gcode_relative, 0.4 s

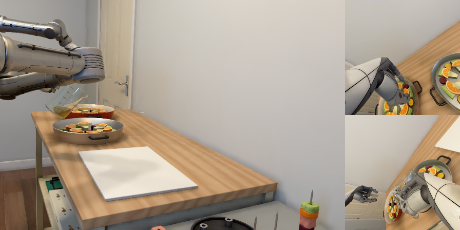R 395 347 248, 31 95 -9, 86 -32 -41, 4, tips 17 43 133, 24 64 135, 6 62 134, -11 59 131. L 563 538 271, 0 0 -100, -100 0 0, 24, tips 14 -23 134, 16 -79 136, 7 -47 80, -11 -43 71. Base. Camera 187 -1065 385, 49 85 -19, 87 -49 7

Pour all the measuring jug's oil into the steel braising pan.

T1 G91 G1 X-12.6 Y1.7 Z6.8 A0.9 B4.5 C-0.5 S0.0
